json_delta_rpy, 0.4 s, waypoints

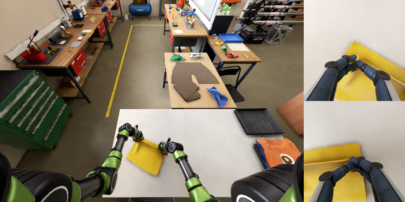R 368 -90 45, 1 0 -100, -48 -88 -1, 0, tips 0 -6 142, 12 -3 143, -12 2 145. L 465 116 42, 2 -1 -100, 0 -100 1, 0, tips 0 9 144, 12 -3 147, -12 -3 146. Base. Head 0 52. Camera 108 0 1041, 62 0 -79, 0 -100 0

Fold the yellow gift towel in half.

{"right": {"position": {"x": 13.5, "y": -6.7, "z": -13.6}, "rotation": {"roll": 0.2, "pitch": 0.8, "yaw": 0.1}, "thumb": {"thumb_x": 0.0, "thumb_y": 23.1, "thumb_z": -14.5}, "index": {"index_x": 0.0, "index_y": -15.7, "index_z": -10.2}, "middle": {"middle_x": 0.0, "middle_y": -21.4, "middle_z": -12.8}}, "left": {"position": {"x": 13.7, "y": -6.2, "z": -12.4}, "rotation": {"roll": 0.2, "pitch": 0.7, "yaw": 0.0}, "thumb": {"thumb_x": 0.0, "thumb_y": -28.9, "thumb_z": -18.1}, "index": {"index_x": 0.0, "index_y": 23.9, "index_z": -14.4}, "middle": {"middle_x": 0.0, "middle_y": 22.2, "middle_z": -13.1}}, "base": {"forward": 0.1, "left": 0.0, "turn_left": 0.0}, "head": {"pan": 0.0, "tilt": 0.1}}
